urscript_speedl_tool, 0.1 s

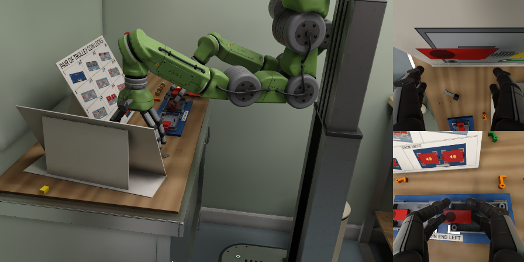R -63 553 1527, -54 84 -6, 8 12 99, 27, tips 18 -22 145, 18 21 145, -18 33 146, -18 -34 147. L -137 505 1057, 0 100 0, -96 0 28, 126, tips 18 74 147, 18 -74 147, -18 -74 147, -18 74 147. Base. Camera 621, 3 41 91, 100 -6 0

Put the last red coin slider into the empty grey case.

speedl(in_tool([-0.016, -0.005, -0.003, 0.00, 0.00, 0.00]), a=5) # right
rq_move(241) # right
set_thumb([0.000, -0.004, 0.011]) # right
set_index([0.000, 0.006, 0.010]) # right
set_middle([0.000, 0.000, 0.000]) # right
set_ring([0.000, 0.000, 0.000]) # right
speedl(in_tool([0.000, 0.000, 0.000, 0.00, 0.00, 0.00]), a=5) # left
rq_move(0) # left
set_thumb([0.000, 0.000, 0.000]) # left
set_index([0.000, 0.000, 0.000]) # left
set_middle([0.000, 0.000, 0.000]) # left
set_ring([0.000, 0.000, 0.000]) # left
set_base([0.000, 0.000, 0.00])
